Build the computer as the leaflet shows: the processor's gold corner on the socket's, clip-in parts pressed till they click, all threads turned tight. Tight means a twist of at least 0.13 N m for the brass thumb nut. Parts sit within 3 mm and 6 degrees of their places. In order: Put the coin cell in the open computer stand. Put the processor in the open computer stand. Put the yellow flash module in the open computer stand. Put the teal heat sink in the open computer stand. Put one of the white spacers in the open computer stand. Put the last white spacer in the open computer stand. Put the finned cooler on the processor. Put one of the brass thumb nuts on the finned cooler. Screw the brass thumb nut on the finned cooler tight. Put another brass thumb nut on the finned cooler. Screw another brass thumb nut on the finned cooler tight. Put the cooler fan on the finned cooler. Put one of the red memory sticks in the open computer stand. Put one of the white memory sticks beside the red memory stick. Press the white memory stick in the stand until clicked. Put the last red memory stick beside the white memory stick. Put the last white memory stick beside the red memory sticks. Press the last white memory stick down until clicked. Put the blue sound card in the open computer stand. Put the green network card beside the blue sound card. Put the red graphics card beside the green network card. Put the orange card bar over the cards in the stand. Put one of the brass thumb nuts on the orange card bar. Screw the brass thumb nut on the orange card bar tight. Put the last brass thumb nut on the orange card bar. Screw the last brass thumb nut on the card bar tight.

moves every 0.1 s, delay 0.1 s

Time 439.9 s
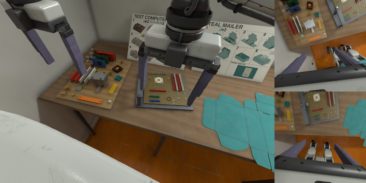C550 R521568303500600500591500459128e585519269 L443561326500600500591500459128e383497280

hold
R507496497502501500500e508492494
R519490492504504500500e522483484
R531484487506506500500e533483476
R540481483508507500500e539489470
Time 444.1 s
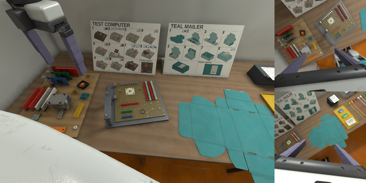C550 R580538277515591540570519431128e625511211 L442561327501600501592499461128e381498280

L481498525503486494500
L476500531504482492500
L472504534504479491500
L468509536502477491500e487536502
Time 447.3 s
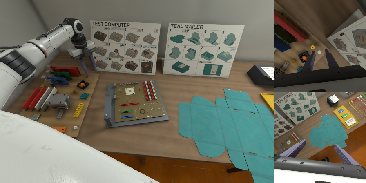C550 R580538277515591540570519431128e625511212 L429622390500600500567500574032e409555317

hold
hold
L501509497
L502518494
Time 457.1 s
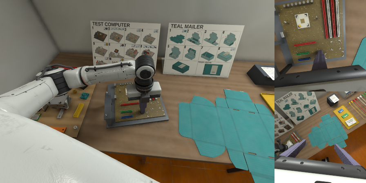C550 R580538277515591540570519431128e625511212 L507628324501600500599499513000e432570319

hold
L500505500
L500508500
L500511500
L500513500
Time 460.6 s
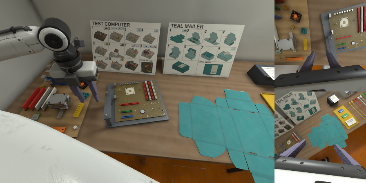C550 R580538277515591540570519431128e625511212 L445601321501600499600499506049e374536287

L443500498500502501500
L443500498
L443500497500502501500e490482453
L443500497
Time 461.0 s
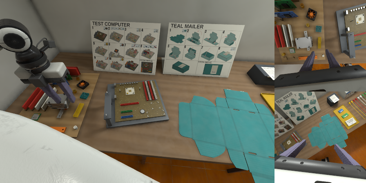C550 R580538277515591540570519431128e625511212 L420601320500600500600500504049e367526264

L443501498500502500500
L443501498
L445501497500502501500
L450506497500502501500e501496482
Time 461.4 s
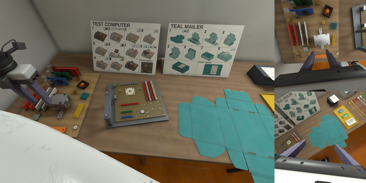C550 R580539277515591540570519431128e625511212 L395601319501600500600499501049e366521250

L458513498e500501489
L470520499500501501500
L480526500
L489533500
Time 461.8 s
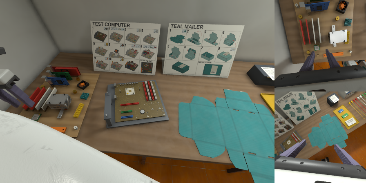C550 R580539277515591540570519431128e625511212 L380607318501600499600499499049e366521247

L495537500
L499535500
L499528500
L500515500
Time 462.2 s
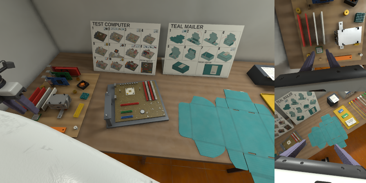C550 R580539277515591540570519431128e625511212 L377623318500600499600500499049e366523253

hold
L500500499
hold
L500500500
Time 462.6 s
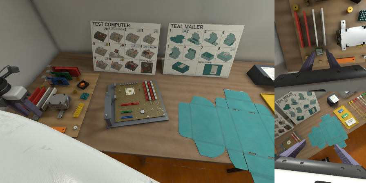C550 R580539277515591540570519431128e625511212 L377626318500600499600500499049e366523253

hold
L499504500
L497512500
L497516501501500500500e499507503
L498514501e499507502
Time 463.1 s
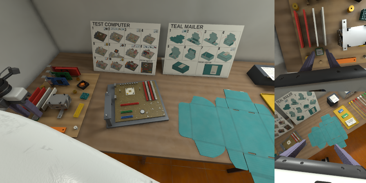C550 R580539277515591540570519431128e625511212 L376629318500600500600500499049e365525254

L500509500e500502503
hold
L500504500
hold
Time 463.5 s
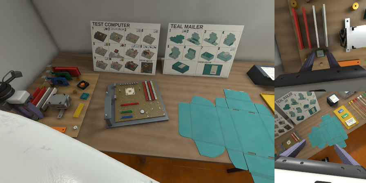C550 R580539277515591540570519431128e625511212 L376631319500600501600500499049e365525255

hold
L500503500
L500501500500500500496
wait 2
L500501500500500500496
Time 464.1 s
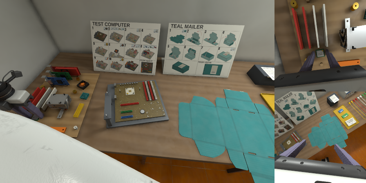C550 R580539277515591540570519431128e625511212 L376631319500600500600500499045e365525255

hold
L500501500500500500496
hold
L500501500500500500496
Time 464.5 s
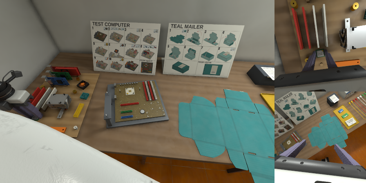C550 R580539277515591540570519431128e625511212 L376631319500600500600500499037e365525255

hold
L500501500500500500496
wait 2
L500500500
L500494500
L500486499
L501484499
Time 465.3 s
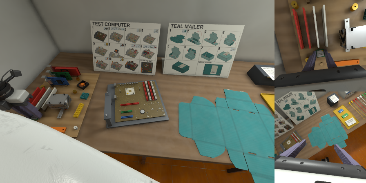C550 R580538277515591540570518431128e625511212 L376628318500600500600500499037e366524253

L500486499
L500492500
hold
hold
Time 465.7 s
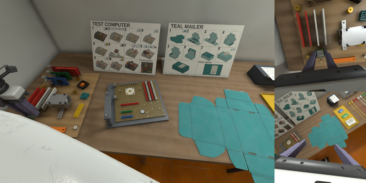C550 R580538277515591540570519431128e625511212 L376624318500600500600500499037e366523252

L501486501500501500500
L504471502500504500500
L513462504500510500500
L521462507500516500500e500501498
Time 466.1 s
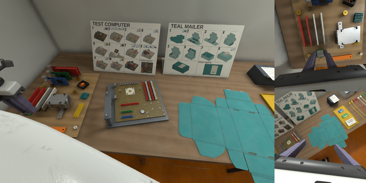C550 R580538277515591540570519431128e625511212 L377616319500600500600500494037e366522250

L528468509499521500500
L533476511499524500500
L535483512500526500500
L536488513500528499500
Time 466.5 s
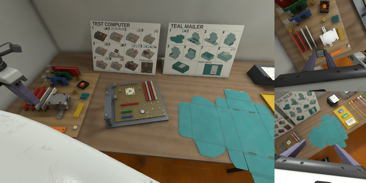C550 R580538277515591540570518431128e625511212 L390603323499600500593501463037e366523252

L540491514500530499500
L544494515500533500500
L548497516500536500500
L551499517500538500500
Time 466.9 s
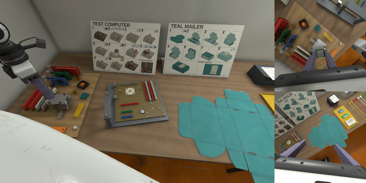C550 R580538277515591540570518431128e625511212 L411600330500600500559500420037e367528269

L553499518500540500500
L554500518500540499500
L554500519500540499500
L554500519501540500500e530519548
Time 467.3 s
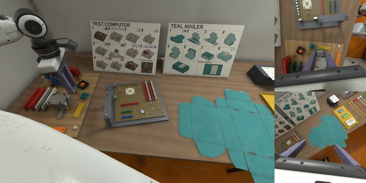C550 R580538277515591540570518431128e625511212 L434599337500600499503499400037e376537290

L554500519501541500500e534516545
L554500518501541500500e538513542
L552502517500539499500e539510537
L549503516500537499500
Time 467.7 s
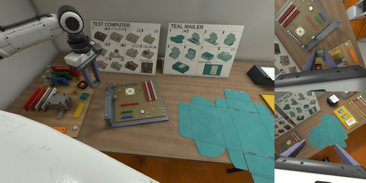C550 R580539277515591540570518431128e625511212 L457600345500600499445499417037e393544309

L545505515501534499500
L541507514501531500500
L536510513501527500500
L532513511501524499500
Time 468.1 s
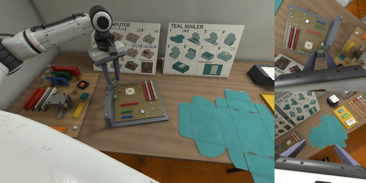C550 R580538277515591540570518431128e625511212 L476603351499600500413499451037e409547319

L530518510500523499500
L528523510500522500500
L523528508501517500500
L517532506501512499500
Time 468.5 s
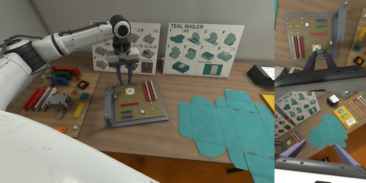C550 R580538277515591540570518431128e625511212 L487611355499600499402499478037e418549322

L509531503501507499500
L503526501501503499500
L501515500500501500500
hold
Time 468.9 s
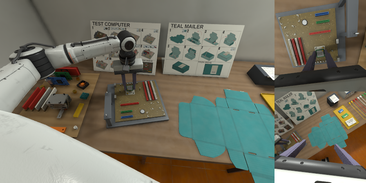C550 R580538277515591540570518431128e625511212 L490623356500600500401500487037e423555322

L500500500500500500500
hold
hold
L500505500
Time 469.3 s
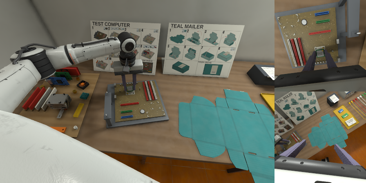C550 R580538277515591540570519431128e625511212 L490623356500600500401500487037e423555322

L500510500
L500511500501500500500
L500509500
hold
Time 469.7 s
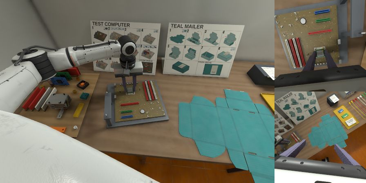C550 R580538277515591540570519431128e625511212 L490627356500600501401500487037e423557322

L499504499
hold
hold
L501503499
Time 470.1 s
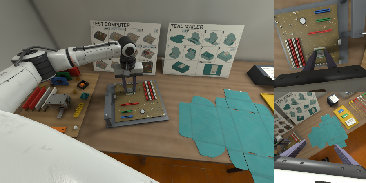C550 R580538277515591540570519431128e625511212 L490627356500600501401500487037e423557322

L502502500
L501502499
L499502499
L498502499
L497502499
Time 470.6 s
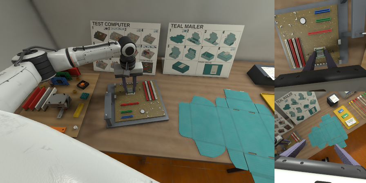C550 R580538277515591540570519431128e625511212 L490627356500600501401500487037e423557322

L498502498
L499502498
L500502498
L500502500
L501502501
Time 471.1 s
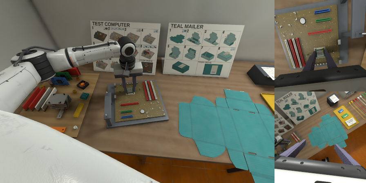C550 R580538277515591540570519431128e625511212 L490627356500600501401500487037e423557322

L501502502
L500502501
L498502501
L499502500
L500502498
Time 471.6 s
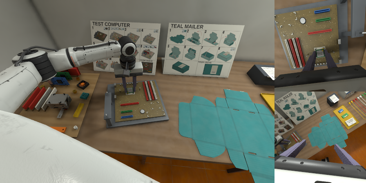C550 R580538277515591540570519431128e625511212 L490627356500600501401500487037e423557322

L501502497e500496501
L501502497e500496501
L500502498
L500502499
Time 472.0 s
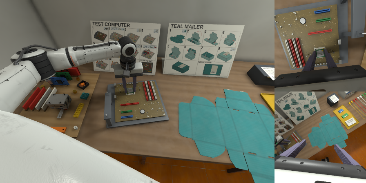C550 R580538277515591540570519431128e625511212 L490627356500600501401500487037e423556322

hold
L499503500
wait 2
L500503499499500500510
L500503499499500500507
hold
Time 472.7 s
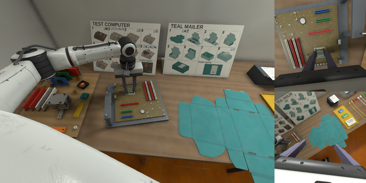C550 R580538277515591540570519431128e625511212 L490627356500600501401500487039e423556322

L500502500
L499493500
L498478499
L494463498
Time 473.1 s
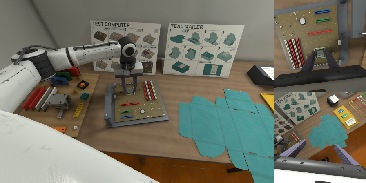C550 R580538277515591540570519431128e625511212 L490626355500600500401500487044e422554322

L487457494500502500500
L479459490500503500496
L473467487500503500500
L468476485499503500500
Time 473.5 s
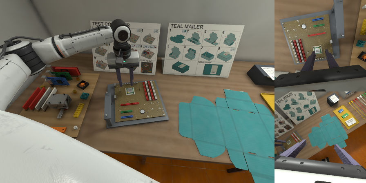C550 R580538277515591540570519431128e625511212 L483608353500600501401501490044e413548321

L464482484499504500500
L460488481499505500496
L455493479499505501500
L452497478499505501500
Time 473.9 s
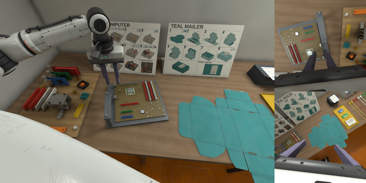C550 R580538277515591540570519431128e625511212 L467601345501600501400501496036e396544312

L450500477499506500500
L452503477500506500500
L456506479500505501500
L461509482499504501500
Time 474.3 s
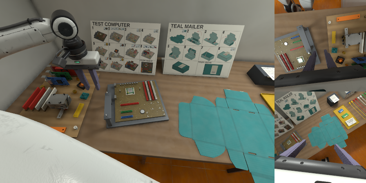C550 R580538277515591540570519431128e625511212 L446601335501600501400501505036e379539295

L465512484499504500500
L468517486499503500500
L471525487500503500500
L479530491
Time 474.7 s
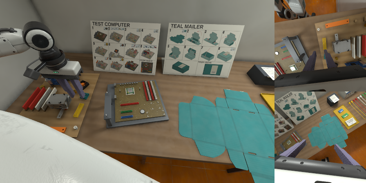C550 R580538277515591540570519431128e625511212 L431608329501600500401500510036e371533280

L489530495500501501500
L495523498
hold
L500502500500500500500
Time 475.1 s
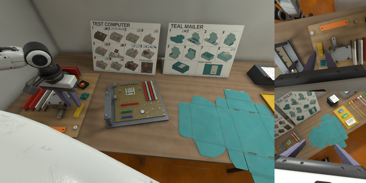C550 R580538277515591540570519431128e625511212 L426619327500600500401500512036e370533279

hold
hold
L500512501
L500524501
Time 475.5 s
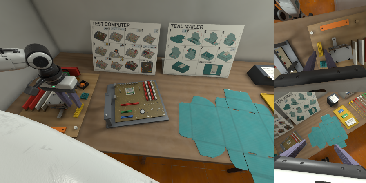C550 R580538277515591540570519431128e625511212 L426619327500600501401500512036e370533279

L500527500499501500500
L500523500
L500514500
hold
